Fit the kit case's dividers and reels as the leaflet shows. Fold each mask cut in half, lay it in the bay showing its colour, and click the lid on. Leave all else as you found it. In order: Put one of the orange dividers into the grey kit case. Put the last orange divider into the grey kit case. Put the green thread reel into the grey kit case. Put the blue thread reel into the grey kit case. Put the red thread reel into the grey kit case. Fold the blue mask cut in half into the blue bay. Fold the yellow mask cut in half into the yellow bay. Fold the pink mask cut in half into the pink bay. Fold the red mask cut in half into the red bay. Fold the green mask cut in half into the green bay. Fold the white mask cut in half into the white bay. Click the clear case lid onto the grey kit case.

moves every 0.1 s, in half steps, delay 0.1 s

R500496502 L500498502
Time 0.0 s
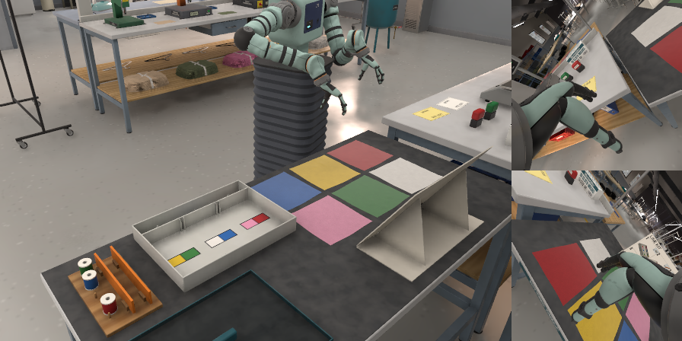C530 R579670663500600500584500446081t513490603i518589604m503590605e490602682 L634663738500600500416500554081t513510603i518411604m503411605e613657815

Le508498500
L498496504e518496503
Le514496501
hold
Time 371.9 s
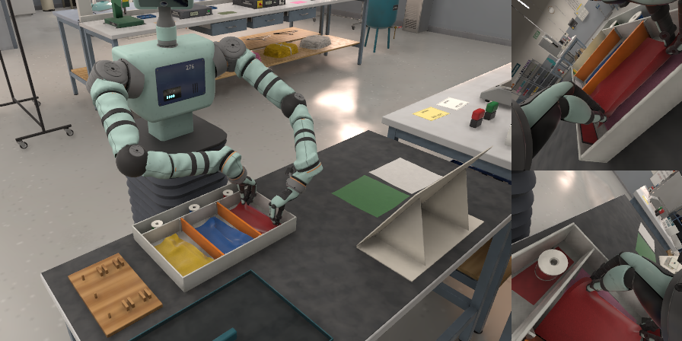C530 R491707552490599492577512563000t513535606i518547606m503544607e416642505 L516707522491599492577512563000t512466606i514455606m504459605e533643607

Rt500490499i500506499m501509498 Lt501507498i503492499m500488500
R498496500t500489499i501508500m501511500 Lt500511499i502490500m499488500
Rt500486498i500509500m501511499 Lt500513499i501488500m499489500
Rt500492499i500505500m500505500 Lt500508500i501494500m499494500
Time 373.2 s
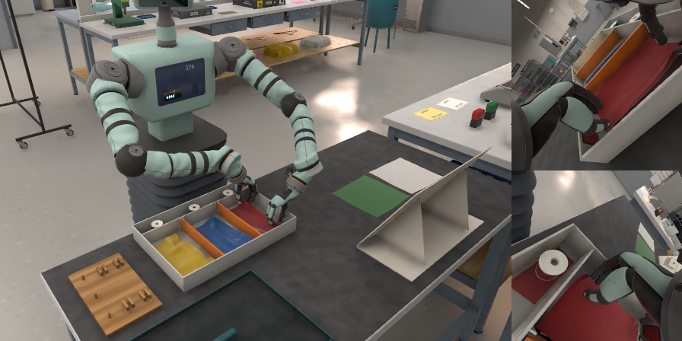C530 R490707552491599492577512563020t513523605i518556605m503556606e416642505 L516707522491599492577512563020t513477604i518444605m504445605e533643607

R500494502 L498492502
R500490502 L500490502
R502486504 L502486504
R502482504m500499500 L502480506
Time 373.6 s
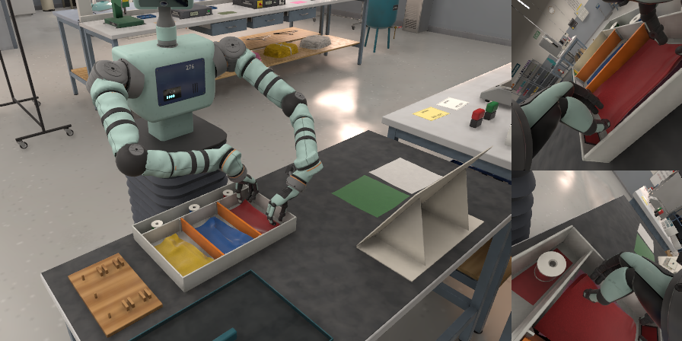C530 R491705552490599492577512563020t513523605i518556605m503557606e416641505 L517705523491599492577512563020t513477604i518444605m504445605e534642607

R502476506 L502476506
R502472504504500496500 L502472504502500498500
R500468502506498494500 L500468502506500494500
R498466502506498492500 L498466502508500494500
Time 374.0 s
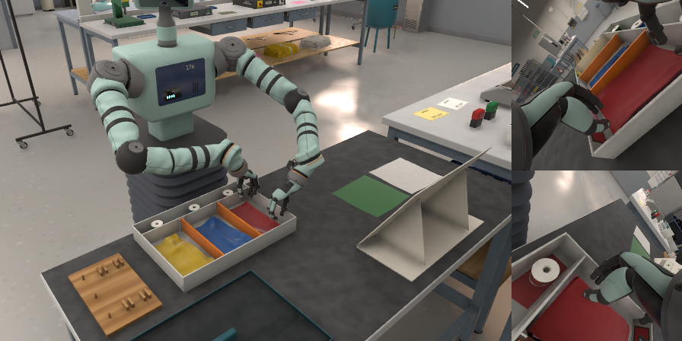C530 R492701552492600494577510563020t513523605i518556605m503556606e417639504 L518700523493600493577510563020t513477604i518444605m504445605e536640609

R498464502508500492500 L498462502506500494500
R498464500508500492500 L500462502506500492500
R498464502506500492500 L500462502508500492500
R498474502504500494500 L498474502
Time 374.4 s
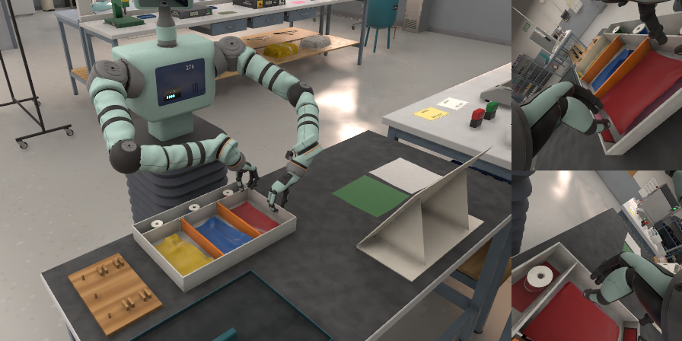C530 R492693553499600499577502564020t513523605i518556605m503556606e414637502 L518693524499600498577502564020t513477604i518444605m504445605e539633608

R498488502 L498488502
hold
L498496500
Rt500498500i500501501m500501500 Lt500502500i500498500m500498500
R504496498t500493500i500507501m500507500 L504494506t500507500i500492500m500492500e504490498
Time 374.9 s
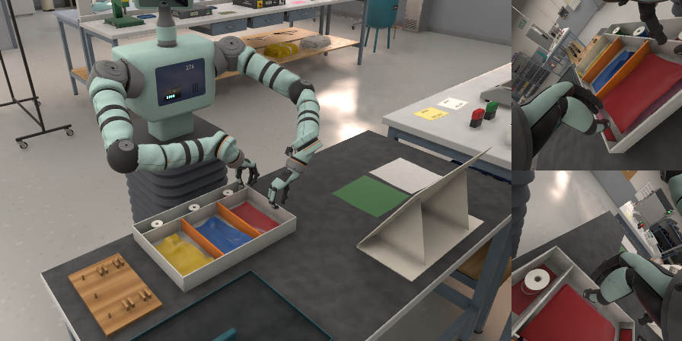C530 R492691553501600500577500564020t513523605i518556605m503556606e413636501 L518691524500600500577500564020t513477604i518444605m504445605e540631607

R512496493t500487500i500512501m500512500 L511492511t500513500i500487500m500487500e506490504
R521496489t500483500i500516500m500515500 L521488517t500517500i500483500m500484500
R529496482t500485500i500514500m500514500 L531486522t500514500i499487500m500486500
R539496476500500500500 L540482528
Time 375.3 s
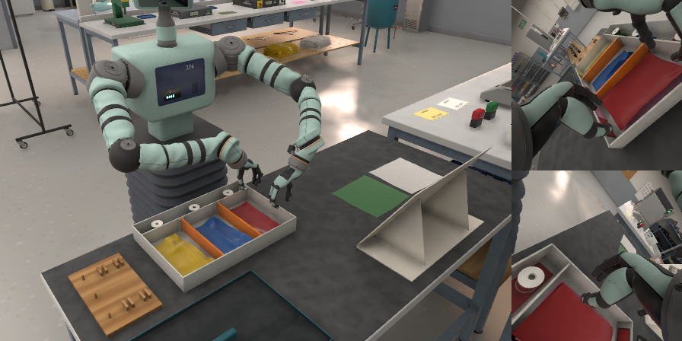C530 R495691551501600500577500564041t513513605i518566606m503566606e414636501 L521689526500600500577500564042t513488604i518433605m504433605e541629609

R546494471 L550478531
R550494469 L554478533i500499500
R550494469500502500500 L554478535
R550494467 L554480533502500498500
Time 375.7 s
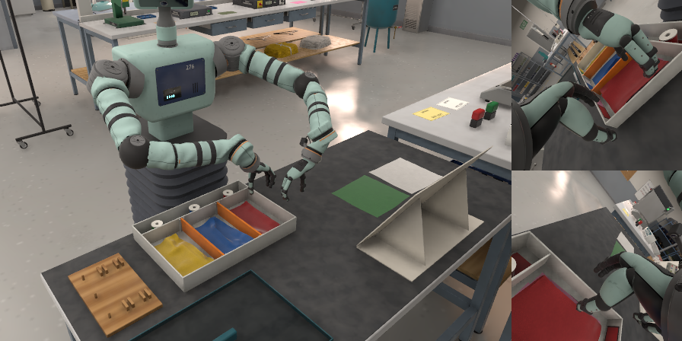C530 R505690545500600500577500564059t513503605i518575606m503575606e421635504 L532686532500600500577501564059t512496604i517425605m504425605e545627616

R550492467 L554484533
R544494471 L550486529
R537494476 L543488523
R527494480 L531490516
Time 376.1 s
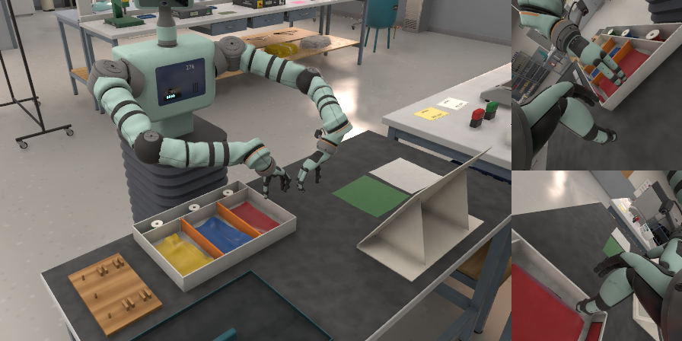C530 R517690538499600501577500564060t513503605i518575606m503575606e429634509 L544683539500600500577500564060t512497604i518425605m504425605e547625621

R519494487 L521492513
R510496493 L510494507
L502494504
R496498500500500500500
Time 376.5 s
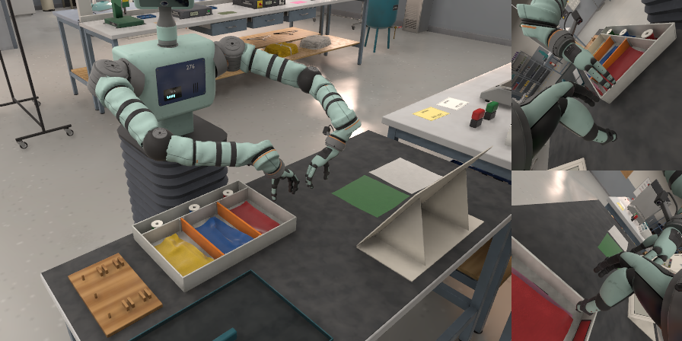C530 R522689535500600501577500563060t513503605i518575606m503575606e434633512 L550682542500600500577500564060t512497604i518425605m504425605e548624623

L496496500
hold
R498496500
B500501500
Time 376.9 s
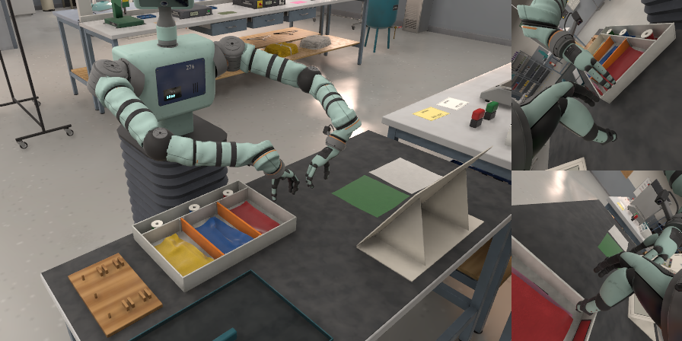C530 R522689535499600501577500564060t513503605i518575606m503575606e434633512 L550681542500600500577499564060t512497604i518425605m504425605e548624623

B500507500
B501517500
B501527500
B501537500
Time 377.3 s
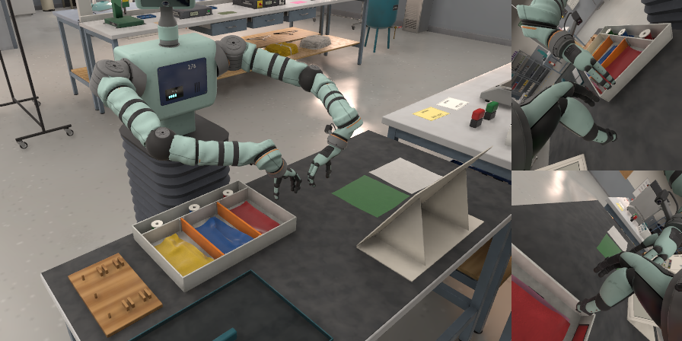C530 R525689537500600501577499564060t513503605i518575606m503575606e437633515 L553681544501600501577499564060t512497604i518425605m504425605e551624625

B502546500
B503553500
B503558500
B502562500
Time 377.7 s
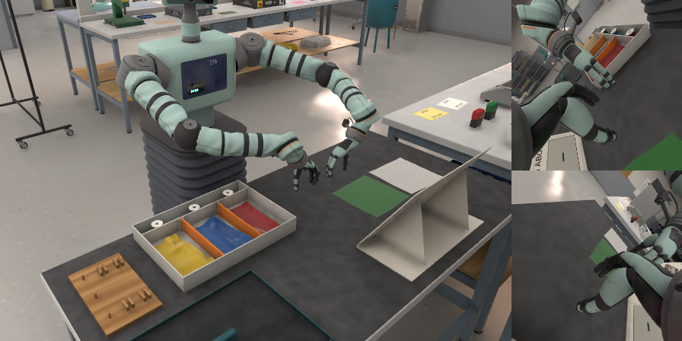C530 R543689551500600501577500564060t513503605i518575606m503575606e453633527 L571681558500600501577499564060t512497604i518425605m504425605e566624637

B502565500
B503565500
B503564500
B502562500
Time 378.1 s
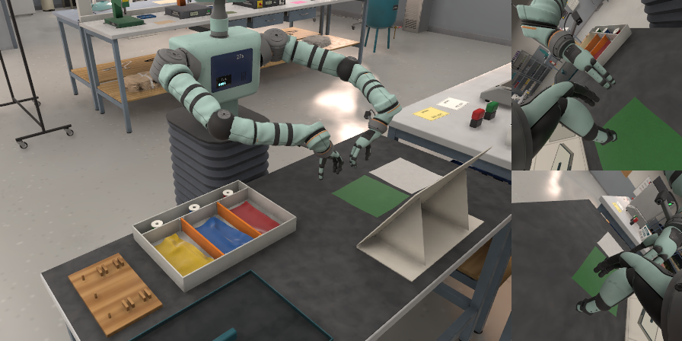C530 R566689569499600501577500563060t513503605i518575606m503575606e475633544 L594681576500600500577499564060t512497604i518425605m504425605e589624654

B502557500
B502550500
B502543500
B502534500
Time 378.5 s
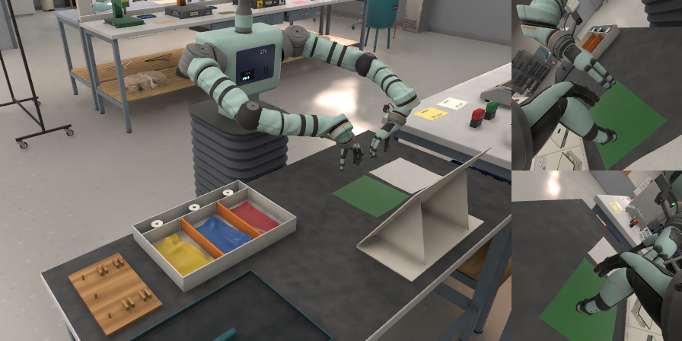C530 R585689584499600500577500563060t513503605i518575606m503575606e494633560 L613681592500600500577500564060t512497604i518425605m504425605e609624670

B501524500
B500514500
hold
hold
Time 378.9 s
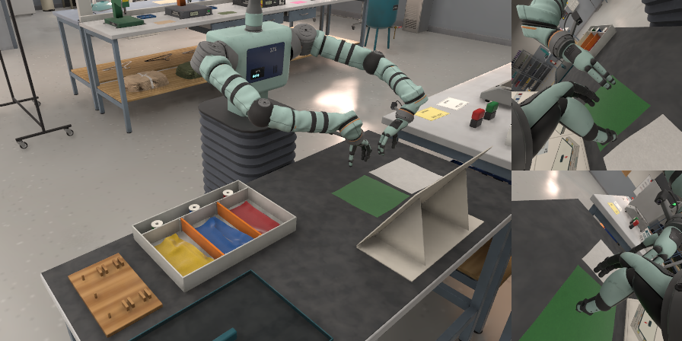C530 R592689590499600500577500563060t513503605i518575606m503575606e503633567 L620681597500600500577500564060t512497604i518425605m504425605e618624677

hold
hold
hold
hold
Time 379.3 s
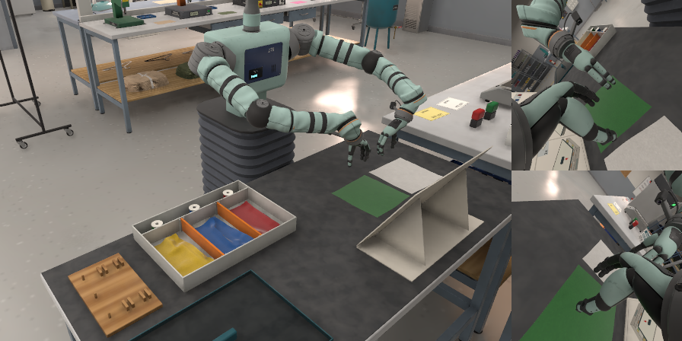C530 R591689589500600501577500564060t513503605i518575606m503575606e504633567 L619681596501600501577499564060t512497604i518425605m504425605e618624677

hold
hold
hold
R496502500
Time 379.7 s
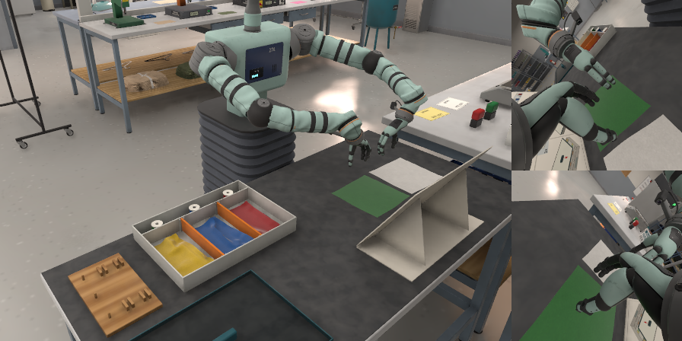C530 R592689589499600501577500563060t513503605i518575606m503575606e504633567 L620681597500600500577499564060t512497604i518425605m504425605e618624677

R496510502
R496518500
R496522500500498500500
R496528500
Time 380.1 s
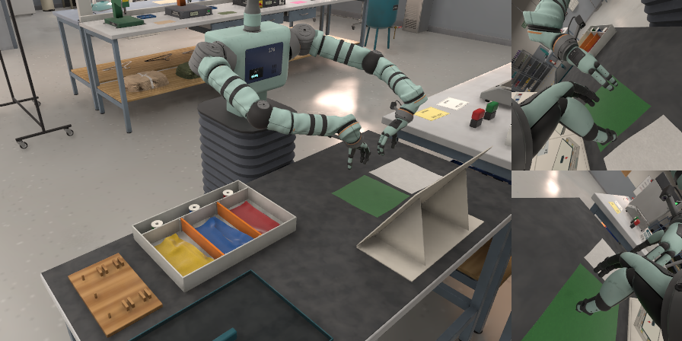C530 R592693589499600501577500564060t513503605i518575606m503575606e504635568 L620681597500600500577499564060t512497604i518425605m504425605e618624677

R494536500
R494538498498498498500
R496538498
R496538500
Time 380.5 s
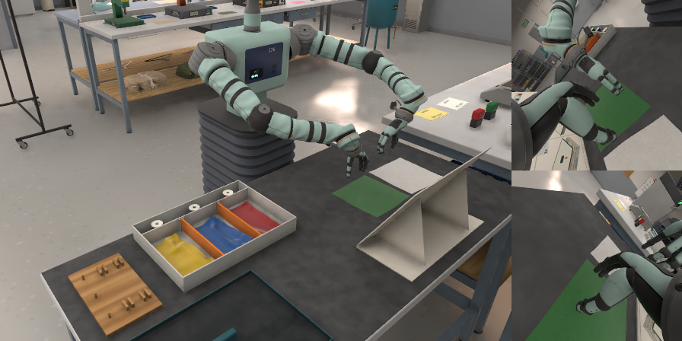C530 R591701589500600500576500565060t513503605i518575606m503575606e504639571 L620681597500600501577499564060t512497604i518425605m504425605e618624677

R496536500
R494532498500498500500
R494526498
R496518500
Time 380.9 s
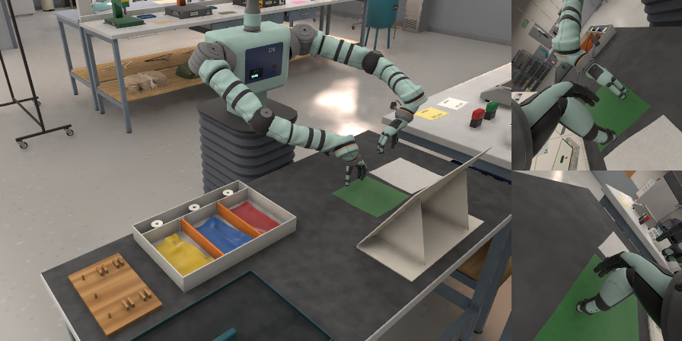C530 R591710588500600501575500566060t513503605i518575606m503575606e506644576 L620681597500600500577499564060t512497604i518425605m504425605e618624677

R496510502
R496504500
hold
hold
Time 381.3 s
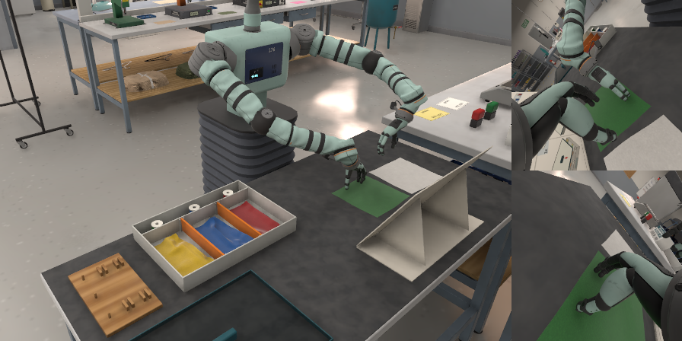C530 R591713588500600500575500566060t513503605i518575606m503575606e506645578 L620681597500600500577499564060t512497604i518425605m504425605e618624677

hold
hold
R496494500
R496494500500500498500
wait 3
R496498500
R496502500
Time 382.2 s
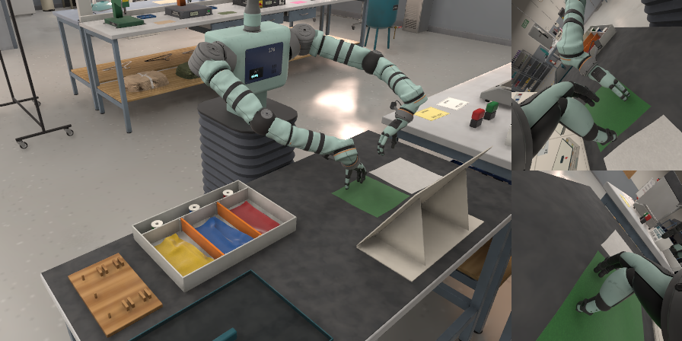C530 R591712588501600500575499566060t513503605i518575606m503575606e506645578 L620681597500600500577499564060t512497604i518425605m504425605e618624677

R496502502
R496502502
Rm500501500
R496502500
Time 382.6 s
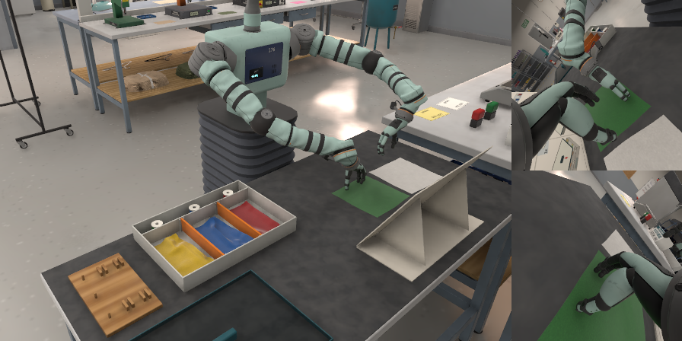C530 R591713588501600500575499566060t513503605i518575606m503575605e506645579 L620681597500600500577499564060t512497604i518425605m504425605e618624677

hold
hold
Rm501502500
hold
Rt500501500i500500499
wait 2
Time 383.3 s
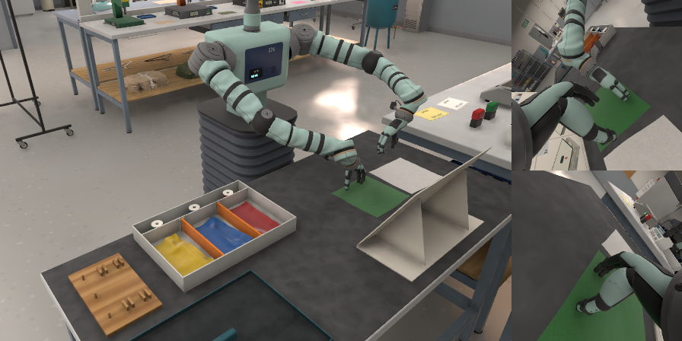C530 R591713588501600500575499566060t513503605i518575605m504575605e506645579 L620681597500600500577499564060t512497604i518425605m504425605e618624677

R496500502
Rt499501500
hold
Rm500502501
hold
Rt500507500i500494500m500494500
Rt500508500i500491500m500492500
Rm500492500
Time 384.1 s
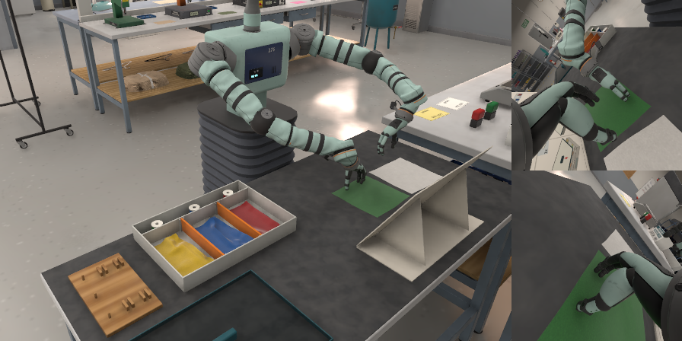C530 R591713588501600500575499566057t513504604i518573605m503574605e506645579 L620681597500600500577499564060t512497604i518425605m504425605e618624677

hold
hold
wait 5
Rt502511500i500491500m500489500
hold
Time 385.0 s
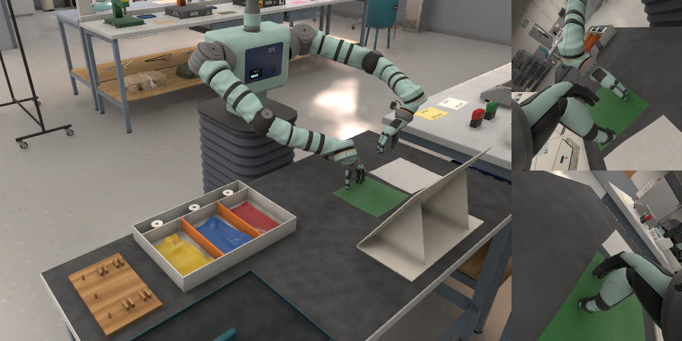C530 R591713589501600500575499566049t513507604i518566605m503570605e506645579 L620681597500600500577499564060t512497604i518425605m504425605e618624677

Rm500489500
Rt501507500
hold
hold
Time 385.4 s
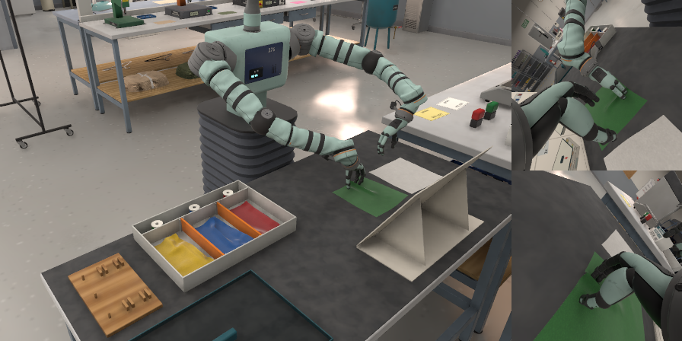C530 R591713588501600500575499566034t514513605i518558605m503561606e506645579 L620681597500600500577499564060t512497604i518425605m504425605e618624677

hold
hold
R496502502
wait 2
Rt501511500i500497501m500495500
hold
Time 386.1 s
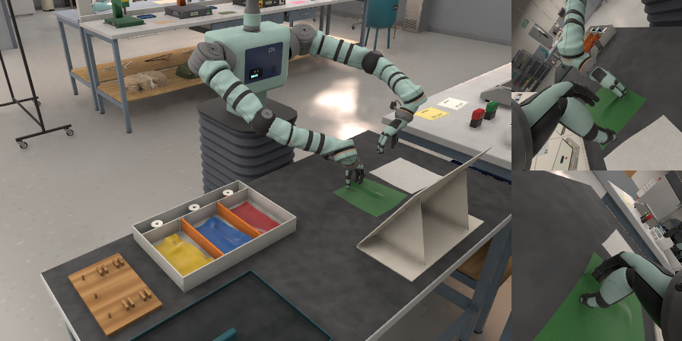C530 R591713588500600500575500566032t514514605i518557605m503559605e506645579 L620681597500600500577499564060t512497604i518425605m504425605e618624677

Ri500497500
hold
hold
hold
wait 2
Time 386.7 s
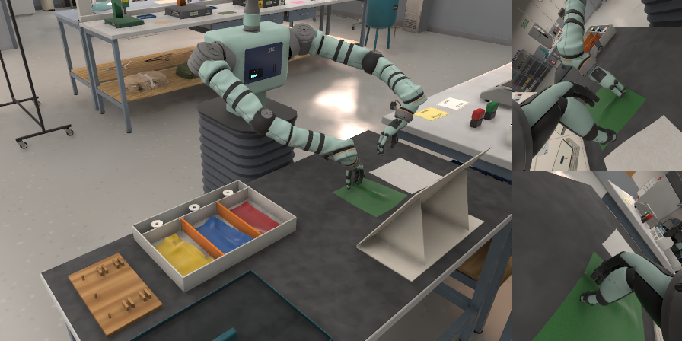C530 R590713588500600500575500566026t514516606i518554605m503554605e506645579 L619681597500600500577499564060t512497604i518425605m504425605e617624677

hold
R498502504498500502500
R498502504496500504500
R498500504498500504500
hold
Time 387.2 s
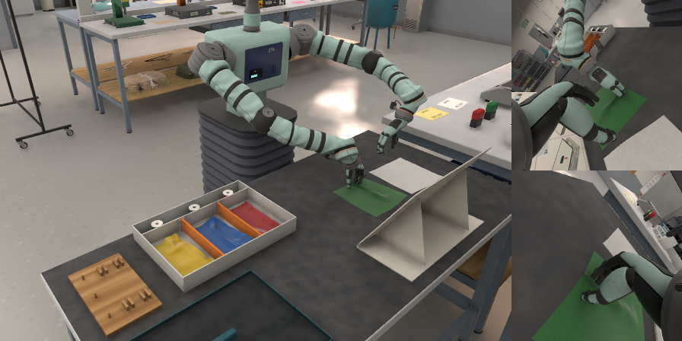C530 R591713588497600498575503566021t514520606i518554605m503554605e507644579 L620681597500600501577499564060t512497604i518425605m504425605e618624677

Rm500501500
hold
hold
Rt501508499i500494500m500494500
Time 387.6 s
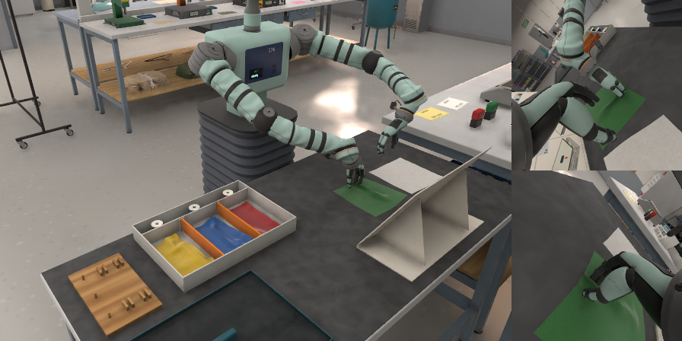C530 R591713588497600498575504566017t515524605i518553605m503554605e508644579 L620681597500600500577499564060t512497604i518425605m504425605e618624677

hold
Ri500495500
Rt500503500m500498500
hold
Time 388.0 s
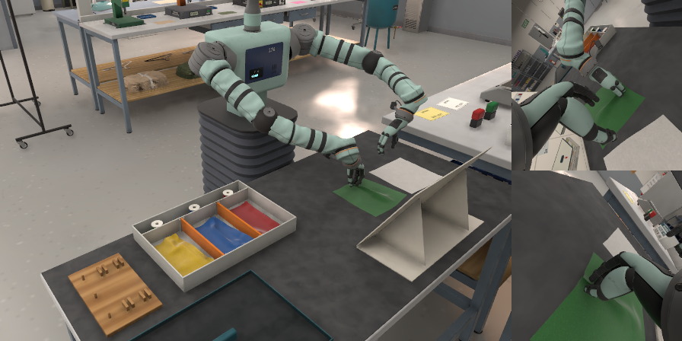C530 R591713589497600498575503566006t516531604i518550605m503548605e508644579 L620681597500600500577499564060t512497604i518425605m504425605e618624677

hold
hold
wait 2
Rt497505500i500494500m500495500
hold
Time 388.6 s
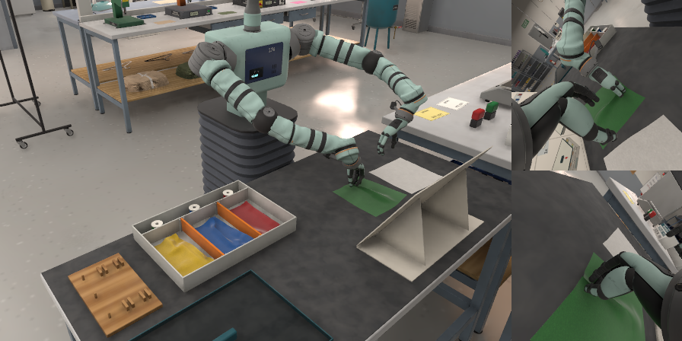C530 R591713589497600498575503566005t515532605i518550606m503548605e508644579 L620681597500600500577499564060t512497604i518425605m504425605e618624677

Rt498505500i500499500m500495500
R494502498498500500500t499506500m500494500
Rt500507499i500496499m500498499
Rt501511496i500490497m500496498
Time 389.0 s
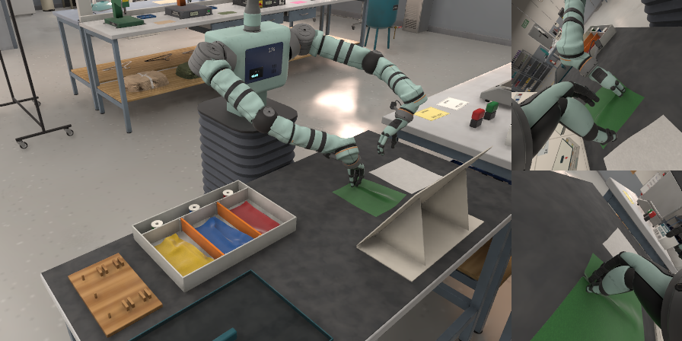C530 R591713589498600498575503566001t512534606i518549606m503546607e508644579 L620681597500600500577499564060t512497604i518425605m504425605e618624677

Rt502520493i499483495m501492496
Rt503524490i498481493m501489495
Rm501490496
Rm501490496
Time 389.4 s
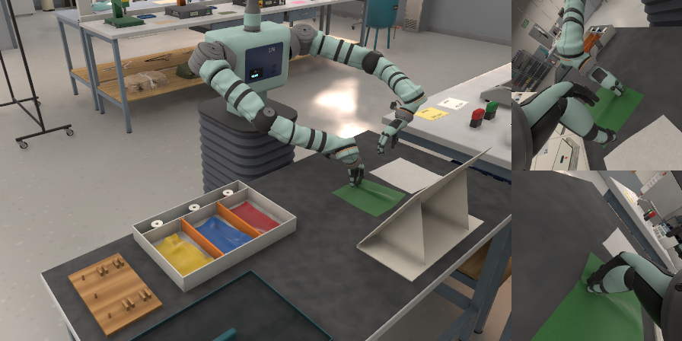C530 R591713589498600498576503565000t512536606i519542605m503544606e508644579 L620681597500600500577499564060t512497604i518425605m504425605e618624677

hold
Rt502520492m501490496
hold
hold
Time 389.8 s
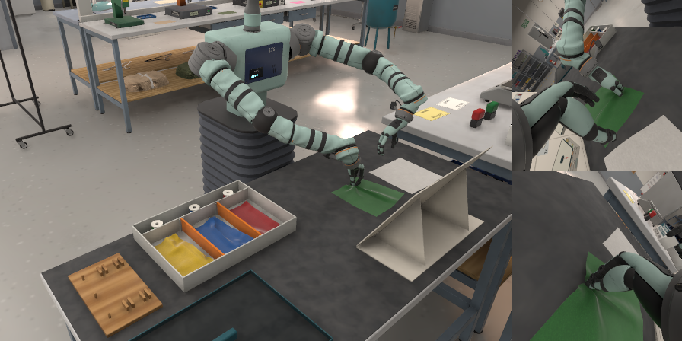C530 R591713588497600497575504565000t513540605i520538604m504544606e508644579 L620681597500600500577499564060t512497604i518425605m504425605e618624677

Rt502520491
Ri496490495
Rm500489495
hold
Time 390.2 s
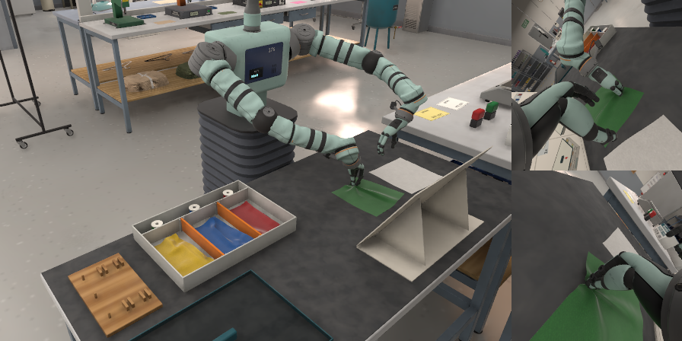C530 R591713588497600497575504565000t513540604i520539604m504544606e508644579 L620681597500600500577499564060t512497604i518425605m504425605e618624677

hold
R492496504502500498500 L490504497
R489492509504500498500 L482512493
R487490511504500498500 L477516491
R487490513504500498500 L475514491
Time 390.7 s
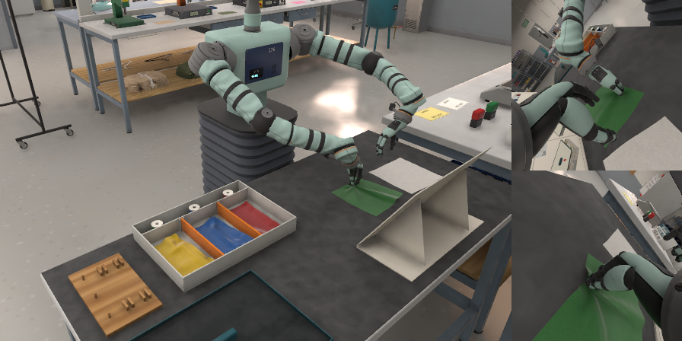C530 R590713589498600499576502565000t512541604i520538604m504544607e506645577 L618683596500600501577499564060t512497604i518425605m504425605e617625677

R485490517 L476514493498500500500
R481492521 L478516493
R477496525 L477516491
R475498526 L475514491
